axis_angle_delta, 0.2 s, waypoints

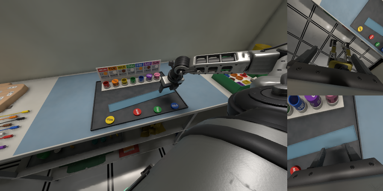R 373 -416 67, 33 -11 -94, -31 -95 0, 62. L 305 154 373, 0 0 -100, 0 -100 0, 110. Base. Head -37 46. Camera 105 -48 462, 56 -42 -72, -60 -80 0

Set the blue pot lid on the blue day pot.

right position: -5.2 0.6 -1.1; rotation: 0.27 0.36 0.89 1.1
left position: 0.0 0.0 0.0
base: 0.0 0.0 0.0
head: 0.1 0.0
